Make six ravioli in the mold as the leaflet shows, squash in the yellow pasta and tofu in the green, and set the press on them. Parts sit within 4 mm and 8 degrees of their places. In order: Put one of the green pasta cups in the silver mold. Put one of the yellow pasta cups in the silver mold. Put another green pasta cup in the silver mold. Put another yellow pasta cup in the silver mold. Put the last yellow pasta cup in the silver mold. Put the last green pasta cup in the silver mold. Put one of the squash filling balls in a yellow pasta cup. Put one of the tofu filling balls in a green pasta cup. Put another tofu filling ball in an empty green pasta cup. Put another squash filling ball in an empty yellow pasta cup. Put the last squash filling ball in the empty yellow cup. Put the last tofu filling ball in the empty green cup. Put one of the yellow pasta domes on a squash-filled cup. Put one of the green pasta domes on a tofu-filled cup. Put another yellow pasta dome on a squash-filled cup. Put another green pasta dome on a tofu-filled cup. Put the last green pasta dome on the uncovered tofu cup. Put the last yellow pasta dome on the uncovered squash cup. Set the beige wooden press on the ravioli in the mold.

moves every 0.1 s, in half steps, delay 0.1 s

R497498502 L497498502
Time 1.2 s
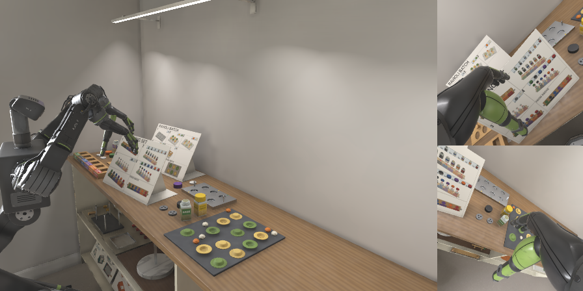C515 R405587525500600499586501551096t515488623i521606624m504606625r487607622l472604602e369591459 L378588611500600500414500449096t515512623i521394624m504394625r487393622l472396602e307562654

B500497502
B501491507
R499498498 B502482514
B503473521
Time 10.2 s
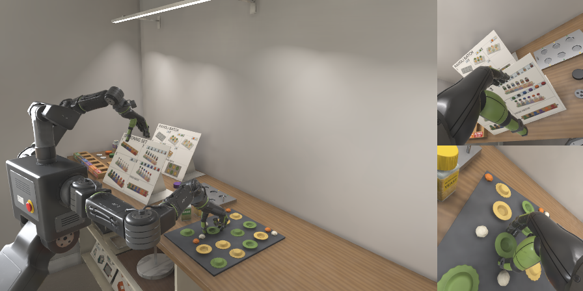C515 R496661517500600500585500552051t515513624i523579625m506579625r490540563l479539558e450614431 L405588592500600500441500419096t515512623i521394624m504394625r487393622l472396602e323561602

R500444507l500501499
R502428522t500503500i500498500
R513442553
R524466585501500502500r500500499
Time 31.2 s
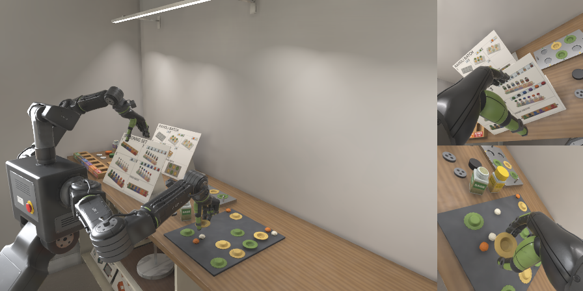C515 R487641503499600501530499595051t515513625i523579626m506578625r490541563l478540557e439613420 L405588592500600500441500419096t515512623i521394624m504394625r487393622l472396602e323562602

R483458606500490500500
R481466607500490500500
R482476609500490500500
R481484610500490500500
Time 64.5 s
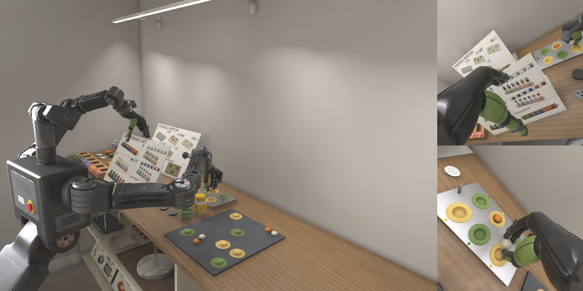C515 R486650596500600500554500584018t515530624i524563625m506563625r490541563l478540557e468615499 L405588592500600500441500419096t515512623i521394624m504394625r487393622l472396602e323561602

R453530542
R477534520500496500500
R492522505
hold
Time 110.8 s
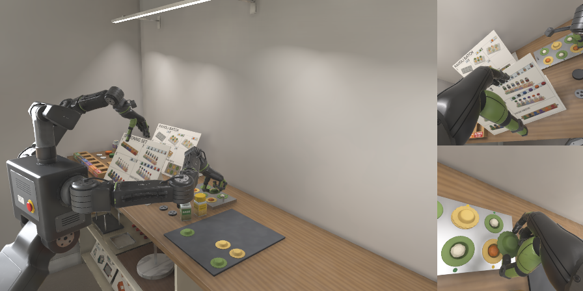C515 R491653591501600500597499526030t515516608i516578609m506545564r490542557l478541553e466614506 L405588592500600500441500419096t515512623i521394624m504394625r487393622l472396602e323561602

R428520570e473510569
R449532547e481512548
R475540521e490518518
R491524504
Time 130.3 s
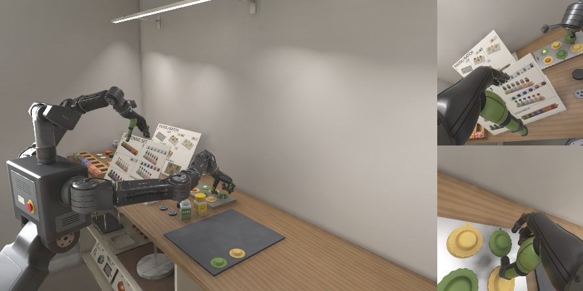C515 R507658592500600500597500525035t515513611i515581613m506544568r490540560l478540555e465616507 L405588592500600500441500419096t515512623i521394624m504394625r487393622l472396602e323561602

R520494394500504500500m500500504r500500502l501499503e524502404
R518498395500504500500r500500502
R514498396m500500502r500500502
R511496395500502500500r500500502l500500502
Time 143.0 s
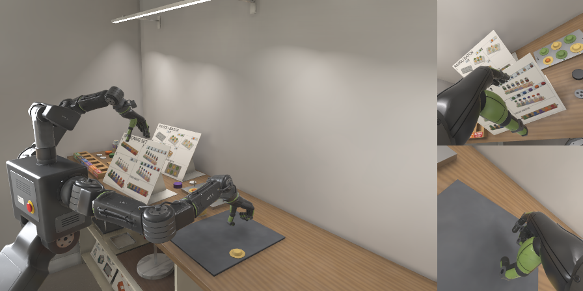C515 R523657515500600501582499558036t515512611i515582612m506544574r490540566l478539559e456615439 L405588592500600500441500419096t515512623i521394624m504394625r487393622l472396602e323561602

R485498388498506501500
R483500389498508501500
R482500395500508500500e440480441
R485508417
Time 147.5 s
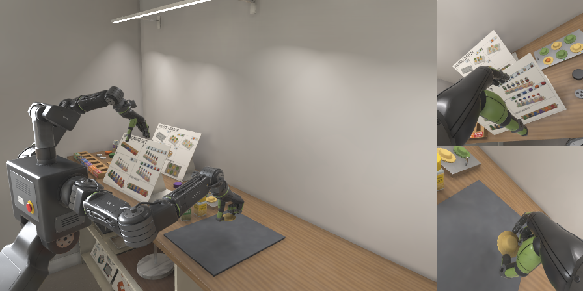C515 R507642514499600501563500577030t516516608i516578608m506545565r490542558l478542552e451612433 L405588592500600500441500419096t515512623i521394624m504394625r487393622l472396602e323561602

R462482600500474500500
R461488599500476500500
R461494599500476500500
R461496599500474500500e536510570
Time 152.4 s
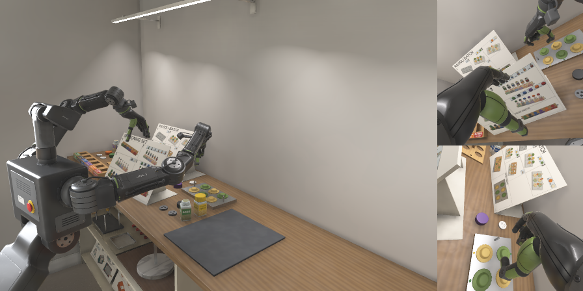C515 R468627615500600500472500596035t515512612i515581612m506543574r490540566l479539560e455606527 L405588592500600500441500419096t515512623i521394624m504394625r487393622l472396602e323561602

R497498495
hold
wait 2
Ri500501500
Rt500498503i501504504m500500504
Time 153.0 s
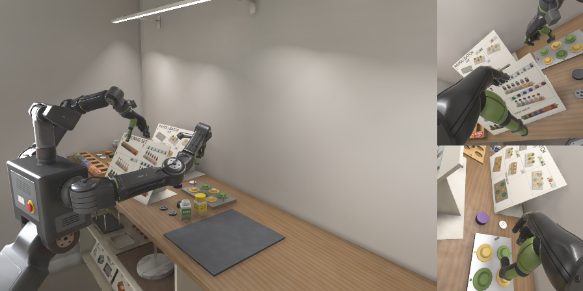C515 R468627615500600500472500596036t515512612i515582613m506543574r490540566l479539560e456606526 L405588592500600500441500419096t515512623i521394624m504394625r487393622l472396602e323561602

R497498499t502491509i503511510m499505522
Rt501484511i505518511m499527543
Rt500481508i505516507m500552544
Rt499485503i506511502m501555527
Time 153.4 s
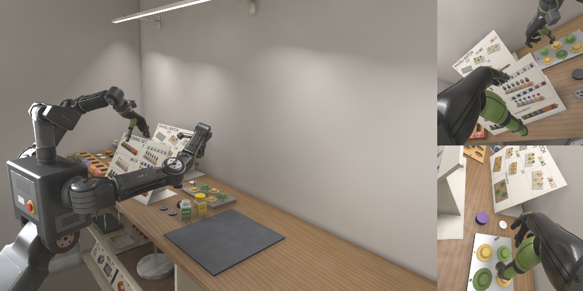C515 R469627615500600500472500596073t516496623i519600624m505567617r490540566l479539560e456606526 L405588592500600500441500419096t515512623i521394624m504394625r487393622l472396602e323561602

Rm501535507
Ri503503500m501517500
Ri501501500
hold
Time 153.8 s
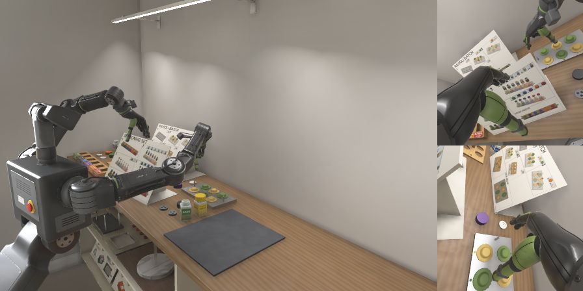C515 R469627615500600500472500596096t516488623i524606624m506605625r490540566l479539560e456606526 L405588592500600500441500419096t515512623i521394624m504394625r487393622l472396602e323561602

R497490499e498492504 L497490499e501494502
R497476499e498478504 L497478499e501480502
R496462498e498464504 L497464499e501466502
R496452498e498456504 L496452498e502458499
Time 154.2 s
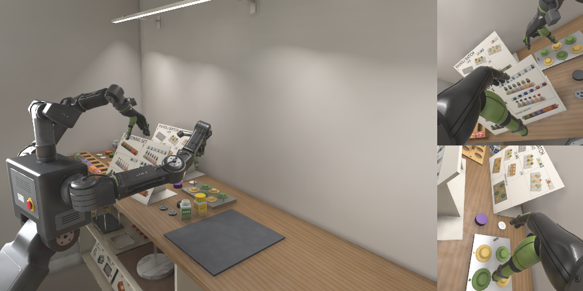C515 R468621615500600500472500596096t516488623i524606624m506606625r490540566l479539560e455602526 L405583592500600500441500419096t515512623i521394624m504394625r487393622l472396602e323557602

R499444498e494450506 L496442498e502454496
R497448499e494452506 L497448499e502456499
R496452498e498454504 L497454499e503458501
R496456498e498456504 L497458499e501460502
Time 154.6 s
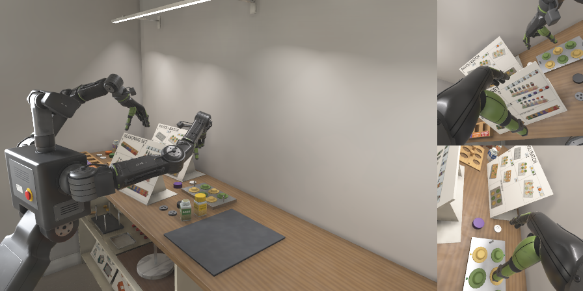C515 R468612615500600500472500596096t516488623i524606624m506606625r490540566l479539560e455592527 L405573592500600500441500419096t515512623i521394624m504394625r487393622l472396602e323547601

R499458498e498458504 L497458499e501460502
R497456499e498458504 L497456499e501460502
R496456498e498458504 L497456499e501460502
R496458498e498460504 L496458498e501462502
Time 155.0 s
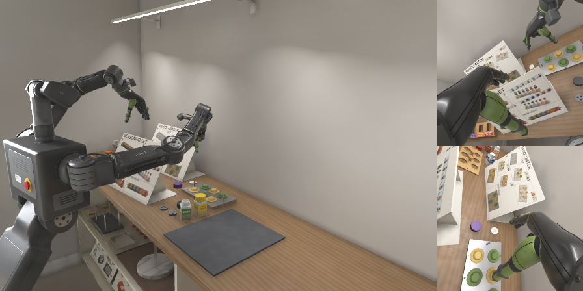C515 R468602615500600500472500596096t516488623i524606624m506606625r490540566l479539560e455583527 L406564592500600500441500419096t515512623i521394624m504394625r487393622l472396602e323538601

R496460498e498460504 L496460498e501462502
R496462498e498462504 L497462499e501462502
R497470499e501468502 L497472499e500466504
R497486499e499482503 L496486498e502480506
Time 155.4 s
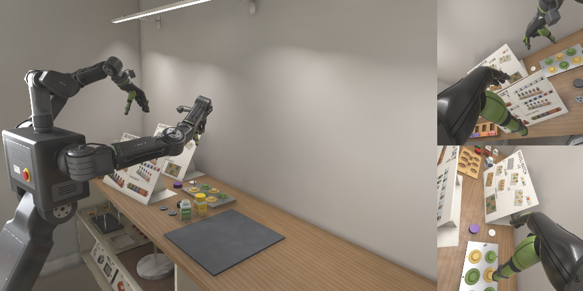C515 R469595615500600500472500596096t516488623i524606624m506606625r490540566l479539560e455575526 L406556592500600500441500419096t515512623i521394624m504394625r487393622l472396602e323530602

R496496498
hold
hold
hold
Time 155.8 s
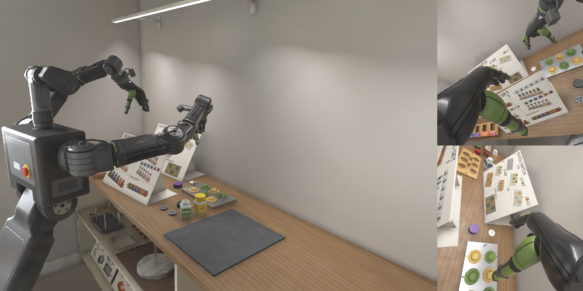C515 R469595615500600500472500596096t516488623i524606624m506606625r490540566l479539560e456575526 L405557592500600500441500419096t515512623i521394624m504394625r487393622l472396602e323529602

hold
hold
B501504503
B502512509
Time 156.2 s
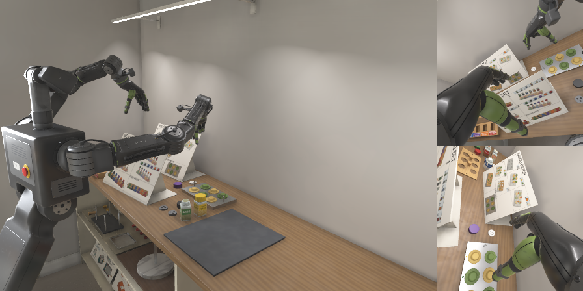C515 R468595615500600500471500596096t516488623i524606624m506606625r490540566l479539560e455574527 L405556592500600500442500419096t515512623i521394624m504394625r487393622l472396602e322529602

L493498504 B505522517
B507533525
B508542532
B509550538
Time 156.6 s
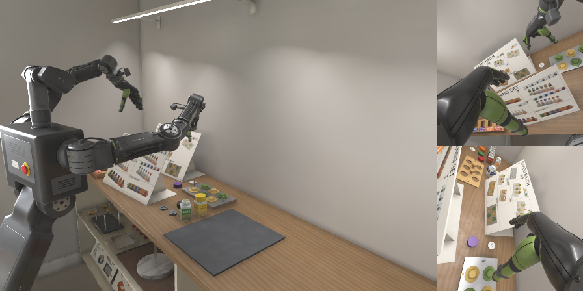C515 R451595634500600500465500594096t516488623i524606624m506606625r490540566l479539560e444574545 L390557607500600500447500415096t515512623i521394624m504394625r487393622l472396602e306530611

B510556543
B511560546
B511562548
B511562548
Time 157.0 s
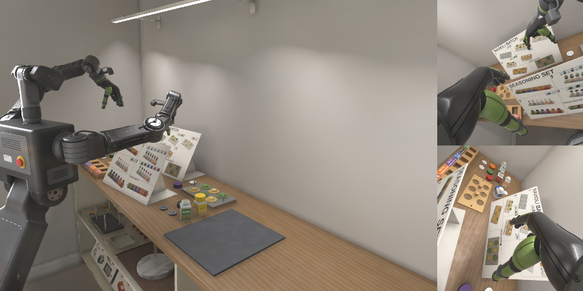C515 R414595667500600500452500588096t516488623i524606624m506606625r490540566l479539560e420574577 L357556631500600500459500409096t515512623i521394624m504394625r487393622l472396602e274529624

B511561547
B510558544
B509552539
B508544534
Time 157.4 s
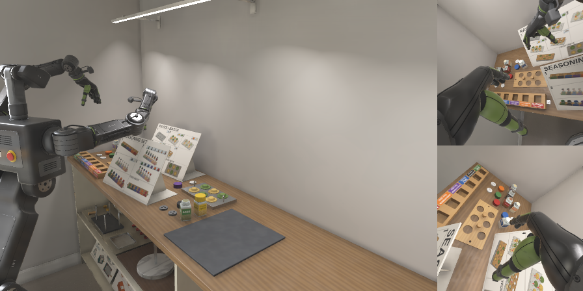C515 R370595696501600500440500580096t516488623i524606624m506606625r490540566l479539560e393574604 L318557652501600500473500404096t515512623i521394624m504394625r487393622l472396602e242529632

B507536528
B506526520
B504515512
hold
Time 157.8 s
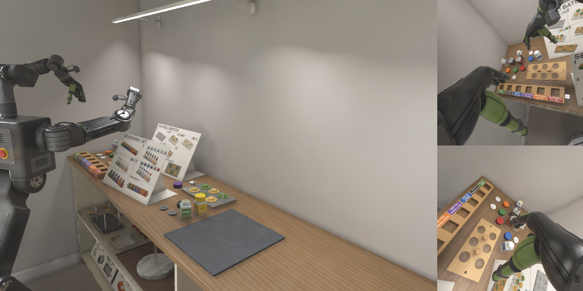C515 R353595705501600500436500577096t516488623i524606624m506606625r490540566l479539560e378574617 L304556658501600500478500402096t515512623i521394624m504394625r487393622l472396602e226529634

hold
hold
hold
hold
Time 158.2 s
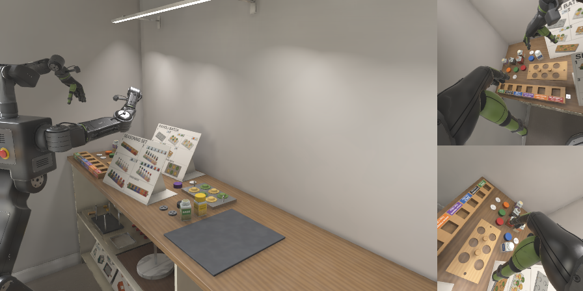C515 R355595703500600500436500577096t516488623i524606624m506606625r490540566l479539560e378574617 L307556657500600500478500402096t515512623i521394624m504394625r487393622l472396602e226529634

hold
hold
hold
hold
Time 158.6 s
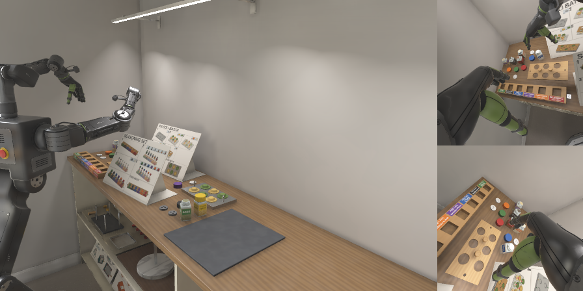C515 R354595704500600500436500577096t516488623i524606624m506606625r490540566l479539560e378574617 L305556658500600500478500402096t515512623i521394624m504394625r487393622l472396602e226529634

hold
hold
R496498498
hold
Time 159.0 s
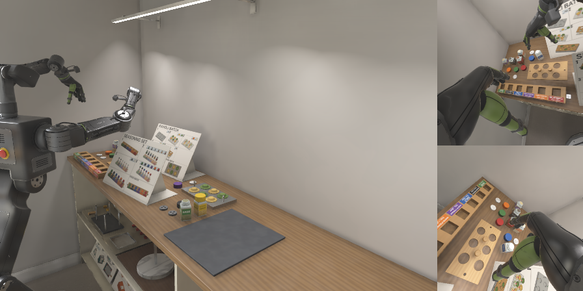C515 R354595704500600500436500577096t516488623i524606624m506606625r490540566l479539560e378574617 L306556658500600500478500402096t515512623i521394624m504394625r487393622l472396602e226529634

hold
hold
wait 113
R496500498500504500500t499510501i500492501m500493500
R496504498500508500500t499516501i500485501m500487500
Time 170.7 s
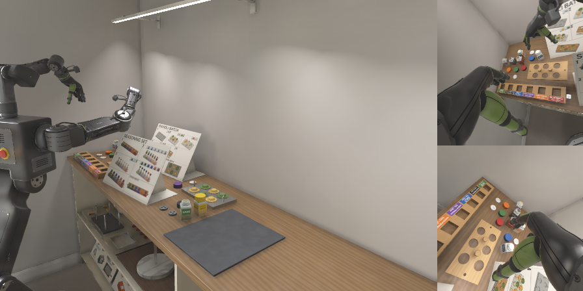C515 R354595704500600500437500577096t515490624i524604625m506605625r490540566l479539560e378575617 L306556658500600500478500402096t515512623i521394624m504394625r487393622l472396602e226529634

R497510499500518500500t500515501i500486501m500487501
R497514499500530500500t500512500i500489500m500488500
R497522499500536500500t500513500i500489500m500488500
R496526500500536500500t500513500i500489500m500488500
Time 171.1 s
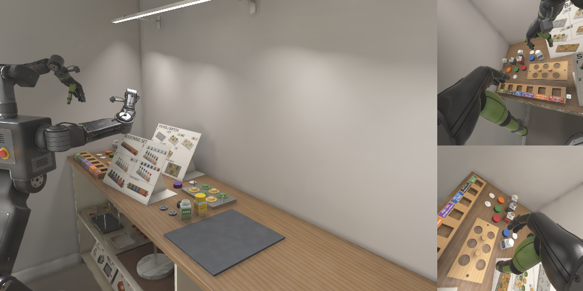C515 R354599704500600500453500588063t515509625i524586626m506588625r490540566l479539560e382578615 L306556658500600500478500402096t515512623i521394624m504394625r487393622l472396602e226529634

R495532503500536500500t500512500i500489500m500488500
R493536504500536500500t500499500i500497500m500495500
R495538503500538500500t500503499i500498499m500498499r500500499l500500499
R495538503500538500500t500502500i500495500m500495500r499500500l500500499
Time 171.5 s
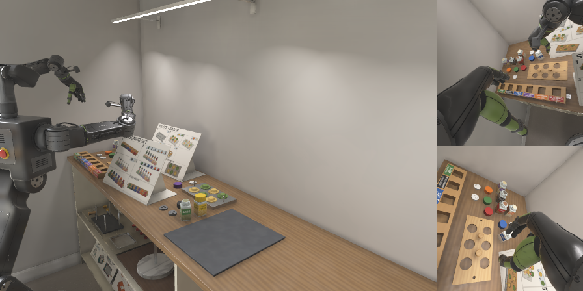C515 R353607706500600500479500598047t515516624i524578625m506578625r490540566l479539560e384581613 L306556658500600500478500402096t515512623i521394624m504394625r487393622l472396602e226529634

R495540503500536500500i500495500m500495500r499500500l500500501e501510497
R495540503500536500500t500503500r500500501l500500501
R497540502500536500500t500504500r501500500l501500500
R496540500500536500500t500499500l501500500
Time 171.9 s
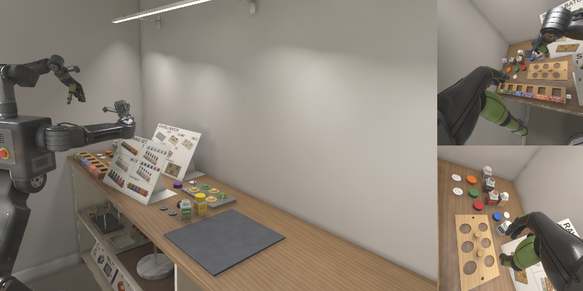C515 R353617707500600500509500600036t515521624i524573625m506573625r490540566l479539560e384584613 L306556658500600500478500402096t515512623i521394624m504394625r487393622l472396602e226529634

R496540500500536500500t500504500i500497500m500497500r500500499l500500499
R494540502500536500500t500499500i500499500m500499500r499500500l499500500
R496540500500536500500t500501500
R497540499499536498500t500499500i500501500m500501500
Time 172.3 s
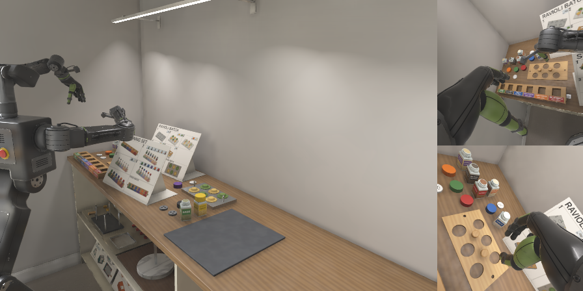C515 R353625707499600500533500595035t515522624i524571625m506572625r490540566l478539559e381588615 L306556658500600500478500402096t515512623i521394624m504394625r487393622l472396602e226529634

R497540499499536498500l501500500
R497542499500536500500
R496542498500536500500
R498540497500538500500e470512517
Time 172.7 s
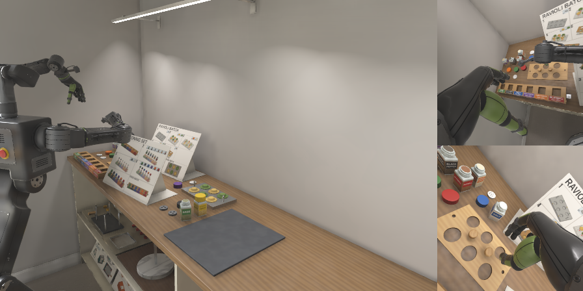C515 R352635708500600500557500582036t515521624i524572625m506572625r490540566l479539559e376592618 L306556658500600500478500402096t515512623i521394624m504394625r487393622l472396602e226529634

R496540498500536500500
R499540498499536498500
R499542498499536498500
R499540498500536500500
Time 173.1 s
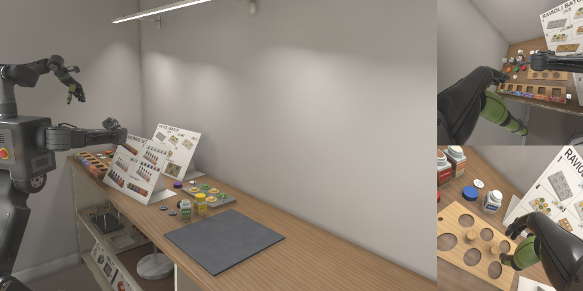C515 R352644708500600500577500564036t515521624i524572625m506572625r490540566l479539559e369595622 L305556658500600500478500402096t515512623i521394624m504394625r487393622l472396602e226529634

R498538497500536500500
R498534497500534500500
R498528497500528500500
R499520498500522500500
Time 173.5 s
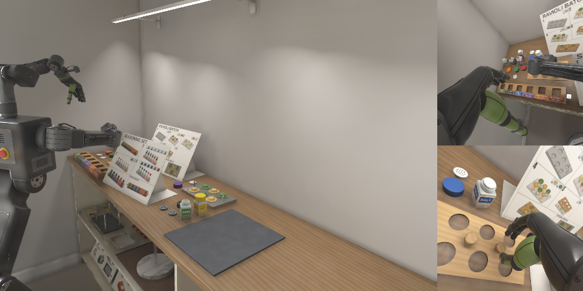C515 R352652708499600500590501543036t515521624i524572625m506572625r490540566l479539559e361599625 L305556658500600500478500402096t515512623i521394624m504394625r487393622l472396602e226529634

R500512496
R500508496 L499498498
hold
hold
